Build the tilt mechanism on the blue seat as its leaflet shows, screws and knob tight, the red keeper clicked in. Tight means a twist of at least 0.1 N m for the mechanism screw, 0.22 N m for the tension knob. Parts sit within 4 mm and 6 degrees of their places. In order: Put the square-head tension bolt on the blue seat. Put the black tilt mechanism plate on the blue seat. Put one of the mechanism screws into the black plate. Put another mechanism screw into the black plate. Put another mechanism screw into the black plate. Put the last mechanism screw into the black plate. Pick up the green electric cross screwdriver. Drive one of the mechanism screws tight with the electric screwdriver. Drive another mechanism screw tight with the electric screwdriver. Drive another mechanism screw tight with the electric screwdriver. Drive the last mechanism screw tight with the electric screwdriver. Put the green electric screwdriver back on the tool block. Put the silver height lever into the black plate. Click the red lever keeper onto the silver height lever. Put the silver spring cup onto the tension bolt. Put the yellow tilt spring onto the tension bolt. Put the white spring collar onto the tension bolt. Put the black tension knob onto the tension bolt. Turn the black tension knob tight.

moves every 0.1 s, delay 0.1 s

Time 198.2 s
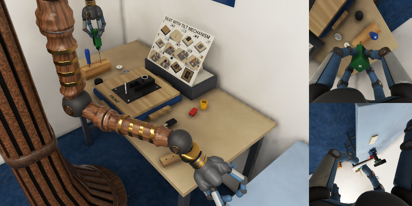C539 R568708378568567469568427493021t500480663i646500658m500520663r357500661e427656445 L408675643501600498425500433036t500528679i529503679m504472679r474497678e306590623

L501503499501500500500
L502508499502501501500
L501509499
L500507498501500500500
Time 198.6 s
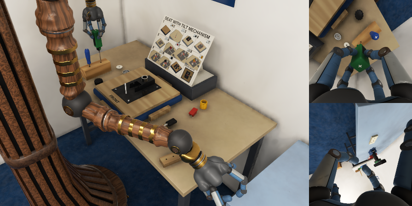C539 R568708378568567469568427493021t500480663i646500658m500520663r357500661e427656445 L409678643500600500425500434036t500528679i529503679m504472679r474497678e307592623

hold
hold
hold
L500498499
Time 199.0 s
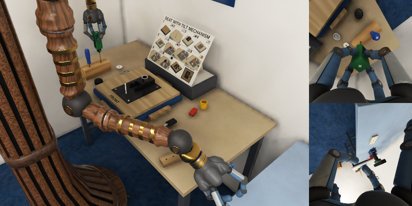C539 R568708378568567469568427493021t500480663i646500658m500520663r357500661e427656445 L408680643501600500425501434036t500528679i529503679m504472679r474497678e307592622

L500500499
L500509499i476501487m499523487
L500518498
L500523498
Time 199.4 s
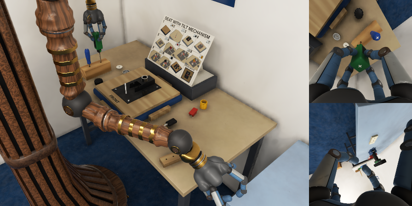C539 R568708378568567469568427493021t500480663i646500658m500520663r357500661e427656445 L409683643500600500425501434036t500528679i529503679m504473679r474497678e308595621

L500523498e506509498
L499518499e505506499
L499512498
L500505498
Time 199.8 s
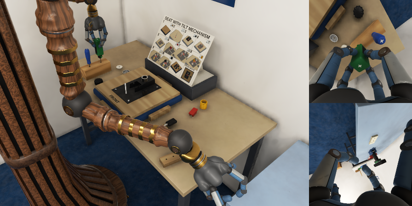C539 R568708378568567469568427493021t500480663i646500658m500520663r357500661e427656445 L408693643500600500425500434036t500528679i529503679m505473679r474496677e309598620

hold
hold
Rt500499500r497500497
Rt500489508i495500504m500511508r502500501 Li476500487r520500489
Rt500463519i484500512m500538519r513500509
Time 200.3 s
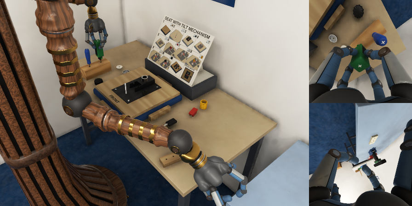C539 R568708378568567469568427493022t500479663i646500658m500521663r358500661e427656445 L409694643500600500425501434036t500528679i529503679m505473679r474496677e310598620

Rt500434519i472500518m500565519r524500514
Rt500433508i470500516m500569508r524500512
Rt500448497m500554497r518500507
hold
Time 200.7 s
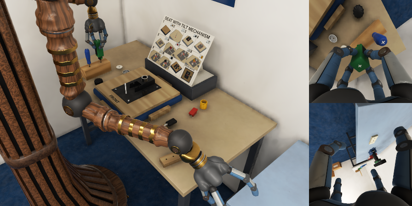C539 R568708378568567469568427493162t500408683i616500676m500589684r385500678e427656445 L409694643500600500425501434036t500528679i529503679m505473679r474496677e310598620

hold
hold
R495501510498495503500t500506500i495500501m500498500r503500500 L500499499t500487494i481500491m499518491r515501493
R491503523495489506500t500513500i490500501m500492500r509500500 Lt500496498i493500497m500506497r505500498
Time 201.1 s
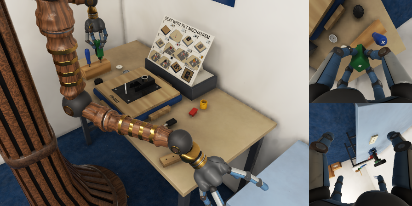C539 R568708378568567470569428494195t500390679i610500678m500609679r390500679e426656445 L409694643500600500425501434036t500528679i529503679m505473679r474496677e310598620

R487504535492484509500i487500501m500489500r512500500e487498513 Lt500501500i501500500m500499500r499500500
R485504541490480511500t500508499i489500499m500490499r511500499 Lt500501500i501500500m500499500r499500500
R484505543490477512500t500505499i490500499m500490499r511500499 Lt500502500i501500500m500499500r498500500
R485505542490476512500t500505500i489500500m500489500r511500500 L499497498t500502499i501500499m500498499
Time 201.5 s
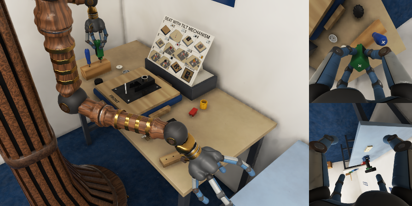C539 R561710395565573478576439522172t500405679i595500679m500596679r404500679e419655450 L409694643501600500425501434040t500530679i532503680m505470679r472496678e310598620

R485504540489476511500t500505500i487500500m500488500r513500500 L500488498t500505499i505499499m499494499r494501500
R486504539490476511500t500506500i487500500m500488500r513500500 L500478498t500510500i510498500m497489500r488502501
R486505538491475511500t500508500i488500500m500488500r512500500 L500474499i508498500m496491501r489503501
R487504536491475510500t500508500i488500500m500488500r512500500 L499473499i505498500
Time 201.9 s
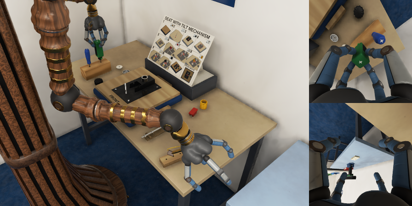C539 R554712413558581488570459559150t500412679i580500679m500582679r420500679e413654450 L409688643501600501425501434055t500538679i538502679m503463679r464498678e308595621

R488504536491475509500t500508500i488500500m500488500r512500500e494499500 L500472499m498498500
R488504536491475509500t500509500i488500500m500488500r512500500e496499500 L501471498r499501500
R488504535491474508500t500510500i488500500m500488500r512500500 L507468499
R488503535492474508500t500510500i488500500m500488500r512500500 L515469499e514486514
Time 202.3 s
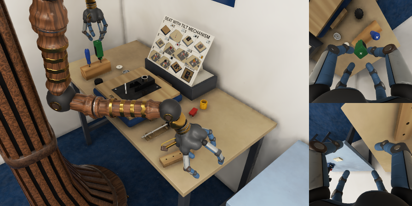C539 R548714430549587496546478586125t500423679i566500679m500567679r434500679e410653450 L409676643501600501425501434062t500541679i541501679m500460679r460500679e308590624

R488504534493474508500t500510500i488500500m500488500r512500500 L527493498e527497515
R489504534493474508500t500512500i488500500m500488500r512500500 L536520499
R489504534493474508500t500512500i488500500m500488500r512500500 L539536499500501500500
R488503534493473507500t500512500i495500500m500495500r505500500 L537539499500504500500
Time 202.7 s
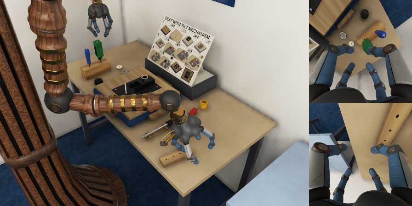C539 R542716446539592502509494599096t500437679i552500679m500553679r448500679e411654447 L422677643500600500425500434062t500541679i541501679m500460679r460500679e322593629

R487503534493473507500t500512500i496500500m500495500r504500500 L535539499501514500500
R487503534494473507500t500512500m500497500 L533538499501523499500
R488503535495473506500t500508498i484500496m500484496r516500496 L532537498501528499500e541504506
R488504536495473506500t500501500i499500500m500499500r501500500 L532536498501529499500e542502506
